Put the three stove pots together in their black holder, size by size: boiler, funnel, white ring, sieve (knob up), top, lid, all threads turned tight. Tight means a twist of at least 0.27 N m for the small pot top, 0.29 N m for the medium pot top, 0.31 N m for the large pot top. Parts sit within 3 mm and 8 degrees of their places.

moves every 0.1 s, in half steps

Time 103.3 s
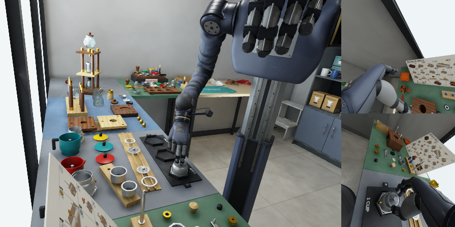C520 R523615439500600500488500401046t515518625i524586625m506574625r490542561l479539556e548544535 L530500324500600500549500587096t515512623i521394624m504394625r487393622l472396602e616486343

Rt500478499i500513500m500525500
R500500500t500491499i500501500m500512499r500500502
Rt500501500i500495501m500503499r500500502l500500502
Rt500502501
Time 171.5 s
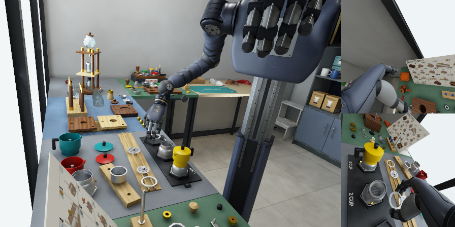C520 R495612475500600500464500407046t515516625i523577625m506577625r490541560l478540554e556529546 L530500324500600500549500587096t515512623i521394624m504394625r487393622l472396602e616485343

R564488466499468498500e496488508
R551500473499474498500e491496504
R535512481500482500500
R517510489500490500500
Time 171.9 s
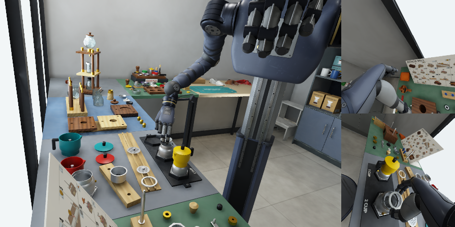C520 R509611468499600500486500401046t515516625i523577625m506577625r490541560l478540554e555528547 L530500324500600500549500587096t515512623i521394624m504394625r487393622l472396602e616486343

hold
R500500500
hold
hold
R501504502
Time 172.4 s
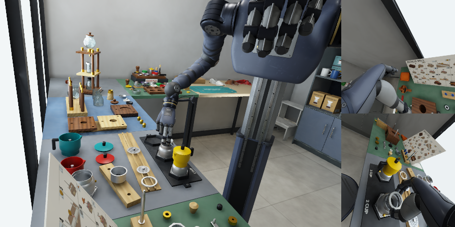C520 R509611468500600500488500401046t515516625i523577625m506577625r490541560l478540554e554529547 L530500324500600500549500587096t515512623i521394624m504394625r487393622l472396602e616486343

R502508503
R502510503
R501510502
hold
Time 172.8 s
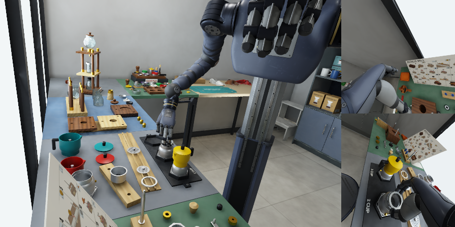C520 R510613468500600500488500401045t515516625i523577625m506577625r490541560l478540554e554529547 L530500324500600500549500587096t515512623i521394624m504394625r487393622l472396602e616486343

hold
Rt499506499i500498500r500501499l500500499
hold
Rt500504499i500499500m500498499
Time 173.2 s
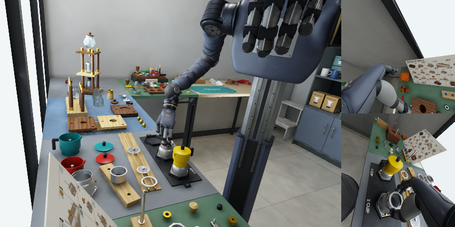C520 R510613468500600500488500401045t515517624i523577625m506577625r490542559l478540554e554529547 L530500324500600500549500587096t515512623i521394624m504394625r487393622l472396602e616486343

Rt500501500m500499500r500499500l500500501
Rt501499500i500501500m500501500r500499501l500500501
Rt501498500i500502500m500502500
Rt501497500i500504500m500504500
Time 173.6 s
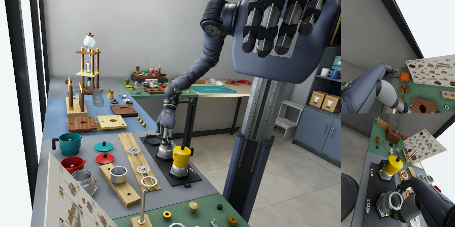C520 R510613468500600500488500401047t515515624i524577625m506578625r490541560l478540554e554529547 L530500324500600500549500587096t515512623i521394624m504394625r487393622l472396602e616486343

Rt500496500i500505500m500505500
Rt500496500r500500502l500500501
Rm500502500r500500503l501499503
Rt500499500r500501503l501499504
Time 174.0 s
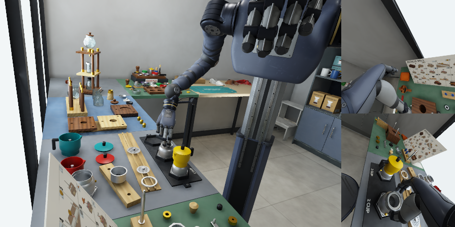C520 R510613468500600500488500401057t515511624i524583625m506583625r490541561l478540555e554529547 L530500324500600500549500587096t515512623i521394624m504394625r487393622l472396602e616486343

Rr500500502l501499503
Rr500500502
Rl500500502
Rr499500502
R499496498t500505500i500496500m500496500r500499502l500500501
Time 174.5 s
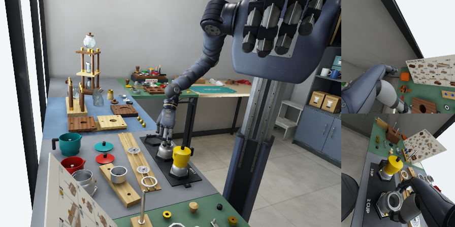C520 R510613468500600500488500401057t515511624i524583625m506583625r490541565l479539560e554529547 L530500324500600500549500587096t515512623i521394624m504394625r487393622l472396602e616486343

R492480488t500512500i500488500m500488500
R482466473t500512500i500488500m500488500
R465482449t500511500i500488500m500488500
R449508428500498500500t500508500i500495500m500495500
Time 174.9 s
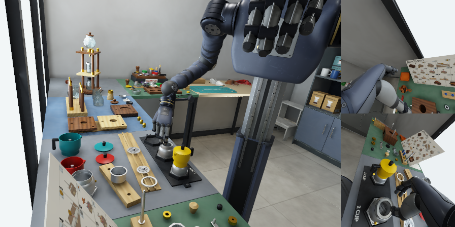C520 R506609462500600500488500401033t515523624i524570625m506571625r490540566l479539560e551533545 L530500324500600500549500587096t515512623i521394624m504394625r487393622l472396602e616486343

R443524418t500502500i500495500m500495500e442578438
R441528416t500503500e444572431
R445532421t500502499r500500499e446562430
R450534430500498500500t500505499i500497499m500497499r500500497l500500498e450552433
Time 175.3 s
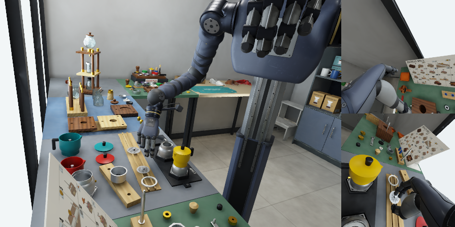C520 R492616442500600500489500401023t515528624i524565625m506566625r491540566l479539560e539548531 L530500324500600500549500587096t515512623i521394624m504394625r487393622l472396602e616485343

R464536447t500501500i500499500m500499500r499500500l501500500e463538445
R478532464t500504499i500497499m500498499r500500499l500500499
R489520483t500499501i500501501m500501501r500500502l500500501
Ri500501500
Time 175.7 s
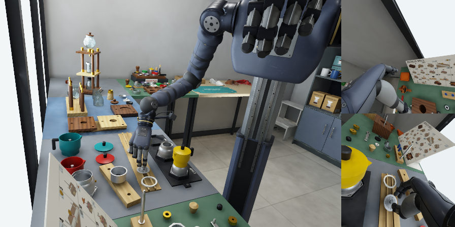C520 R487622436500600500490500401020t515530624i524564625m506565625r490540565l479539559e533554522 L530500324500600500549500587096t515512623i521394624m504394625r487393622l472396602e616486343

hold
Ri500501500
R500502500
R502514499
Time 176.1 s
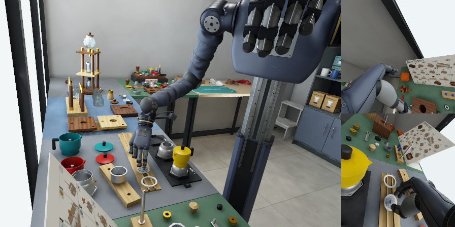C520 R487622436500600500490500401022t515528625i524565625m506565626r490540566l479539560e533554522 L530500324500600500549500587096t515512623i521394624m504394625r487393622l472396602e616486343

R503524501
R501526502
R500522500
R500514500
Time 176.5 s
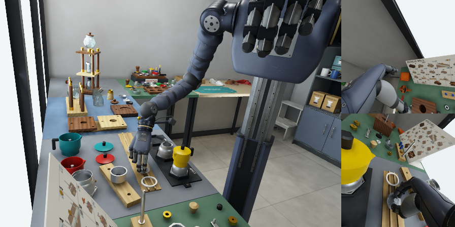C520 R488628436500600500490500401022t515528625i524565625m506565626r490540566l479539560e533555520 L530500324500600500549500587096t515512623i521394624m504394625r487393622l472396602e616486343

hold
hold
Rt500506500i500495500m500494500
hold
Rt500506500i500495500m500494500
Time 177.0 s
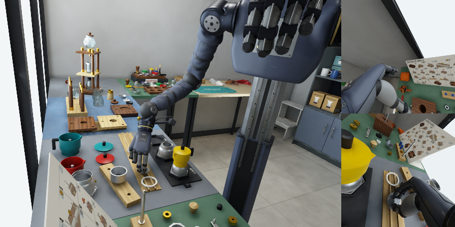C520 R488627436500600500490500401015t515531625i524562626m506561626r490540566l479539560e532555520 L530500324500600500549500587096t515512623i521394624m504394625r487393622l472396602e616486343

Rt500506500i500494500m500494500
Rt500506500i500495500m500494500
Rt500502500i500494500m500494500
Rt500499499i500494499m500499499
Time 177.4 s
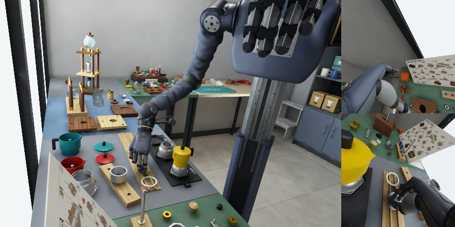C520 R488627436500600500490500401006t515535625i524557626m506555626r490540566l479539560e532555520 L530500324500600500549500587096t515512623i521394624m504394625r487393622l472396602e616486343

R501502502t500506498i499498499m500498498r500500499
R501502502t500512497i499498499m500497498r500500498l500500498
Rt501516495i499497498m500494497r500500497l501500497
R502484503t501514496i499495498r500500497
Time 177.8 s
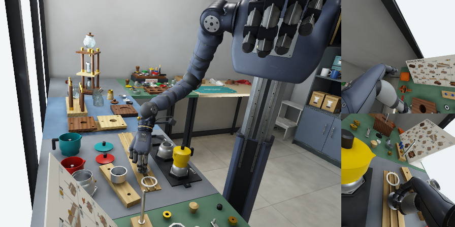C520 R488628436500600500490500401003t515537625i524556626m507555626r490540564l479539558e533555520 L530500324500600500549500587096t515512623i521394624m504394625r487393622l472396602e616486343

R506456508t501512496i499494498r500500497l501501497
R518438527m499493497r500500497
R536436550r500500497l500500498e538462556
R550446570r500500497l500500498
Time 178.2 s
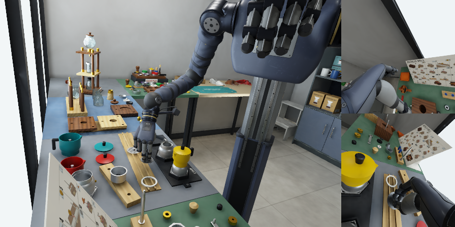C520 R492616442500600500490500401002t515538624i524556626m506554625r490540561l479540555e537550528 L530500324500600500549500587096t515512623i521394624m504394625r487393622l472396602e616485343

R556460580500502500500
R559472584i498493497m500495498r500501497l500501498
R557480582
R548492571e550436546
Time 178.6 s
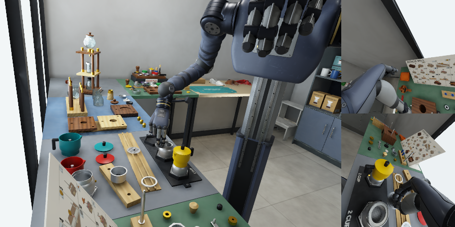C520 R504609460500600500489500401002t515538624i524556625m506554625r491541558l479540553e549535543 L530500324500600500549500587096t515512623i521394624m504394625r487393622l472396602e616485343

R536506553500502500500r499501499l500501499e538456528
R522512533e519474514
hold
Rr500501499l500501499
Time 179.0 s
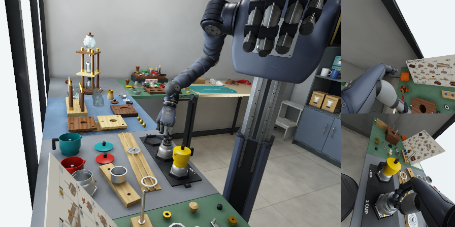C520 R509610468500600500488500401002t515538624i524556625m506554625r490541557l478541552e554528547 L530500324500600500549500587096t515512623i521394624m504394625r487393622l472396602e616485343

R499500498
hold
R501502502
R499504503
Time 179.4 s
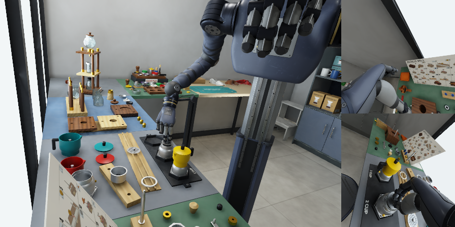C520 R509611468500600500488500401002t515538624i524556625m506554625r490542556l478542551e554528547 L530500324500600500549500587096t515512623i521394624m504394625r487393622l472396602e616485343

R499508503
R499508503
R499510503
R500510500
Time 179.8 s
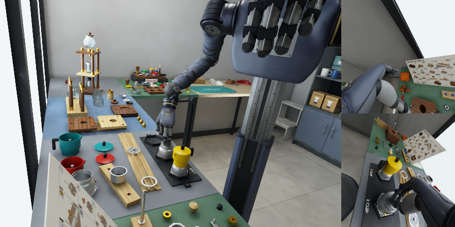C520 R509613468500600500488500401002t515538624i524556625m506554625r490542556l478542551e554528547 L530500324500600500549500587096t515512623i521394624m504394625r487393622l472396602e616485343

R500508500
R500508500
R500508500
R500500500
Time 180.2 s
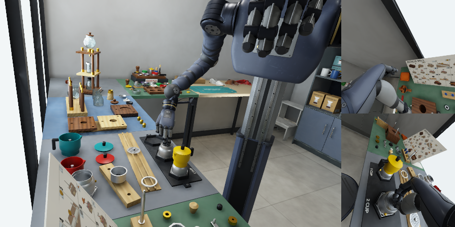C520 R509614468500600500488500401002t515538624i524556625m506554625r490542556l478542551e553529547 L530500324500600500549500587096t515512623i521394624m504394625r487393622l472396602e616485343

R501500502
hold
hold
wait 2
Rt502510497m500496498r500501500
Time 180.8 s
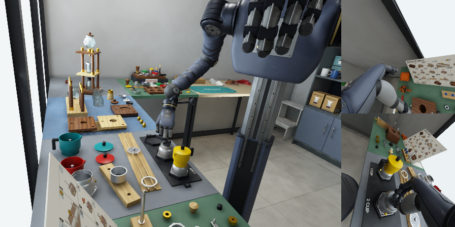C520 R509614468500600500488500401002t515538624i524556625m506554625r490542556l478542551e553529547 L530500324500600500549500587096t515512623i521394624m504394625r487393622l472396602e616486343

Rt501505499i499497499m500498499
Rt500499500i500501500m500501500r500499500
Rt500498500i500502500m500502500r500499500
R500500500t500497500i500503500m500503500
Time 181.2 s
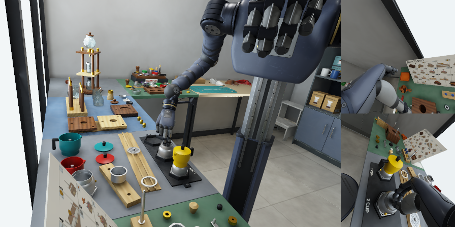C520 R509614468500600500488500401005t516536625i524558626m506555625r490542556l478542551e553529547 L530500324500600500549500587096t515512623i521394624m504394625r487393622l472396602e616485343

Rt500496500i500504500m500504500
Rt499490500i500509500m500512500r500499502l500499501
Rt499480499i500516500m500519500r500499506l501498505
Rt500470498i500522500m500524500r500499505l501497505
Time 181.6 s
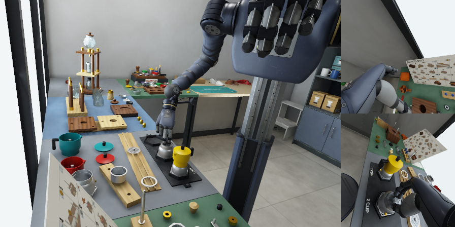C520 R509614468500600500488500401024t515527624i524567626m506566625r490541558l478541552e553529547 L530500324500600500549500587096t515512623i521394624m504394625r487393622l472396602e616485343

Rt500465497i499525500m500525500l501498505
Rt501457497i501530500m500531500r500500502l500500503
Rt500483500i499529498m500528499r500500502l500500503
Rt500499501i500525495m500521498r500500502
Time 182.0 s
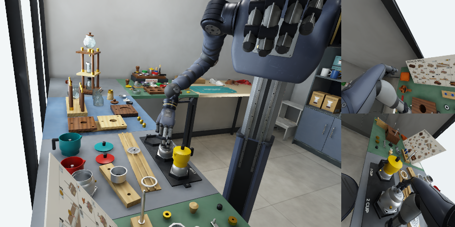C520 R509613468499600499488499401096t515486622i524598626m506600625r490540563l479540558e553529547 L530500324500600500549500587096t515512623i521394624m504394625r487393622l472396602e616486343

Rt500508502i499508498m500505499r500500502
Ri500496501m500495501r500500502l500500501
Ri500491503m500491502r500500502
Ri500492502
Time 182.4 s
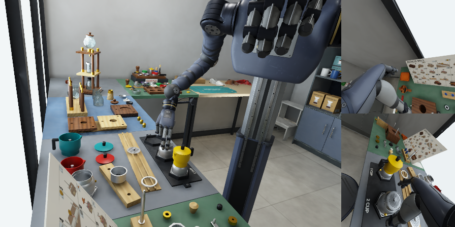C520 R509614468500600500488500401093t515494624i523603625m506602625r490540565l478539559e553529547 L530500324500600500549500587096t515512623i521394624m504394625r487393622l472396602e616486343

hold
R500498500
R496480498
R492458496
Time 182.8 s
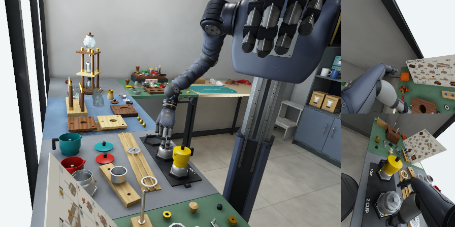C520 R509613468500600500488500401090t516494624i523598625m506599626r490540566l478539559e553528547 L530500324500600500549500587096t515512623i521394624m504394625r487393622l472396602e616485343

R471454481
R442466464
R423482453
R416494450e424548466
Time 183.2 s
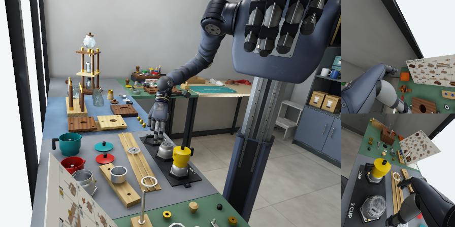C520 R498605461500600500488500401090t516494624i523598625m506599626r490540566l478539559e544533545 L530500324500600500549500587096t515512623i521394624m504394625r487393622l472396602e616485343

R416500450e423546460
R419502451e423540458
R420502450500498500500e423534453
R419502451
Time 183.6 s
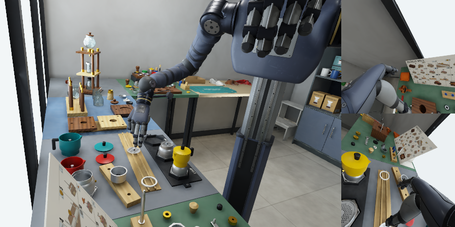C520 R480605450500600500488500401090t516494624i523598625m506599626r490540566l478539559e527541536 L530500324500600500549500587096t515512623i521394624m504394625r487393622l472396602e616485343

R419502451
R419504451
R419502451
R419502451
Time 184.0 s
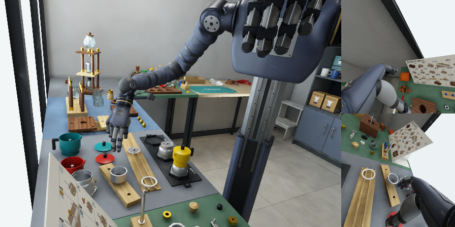C520 R462606440500600500489500401090t516494624i523598625m506599626r490540566l478539559e511545525 L530500324500600500549500587096t515512623i521394624m504394625r487393622l472396602e616485343

R420502450
R419502451
R420502453
R420502453
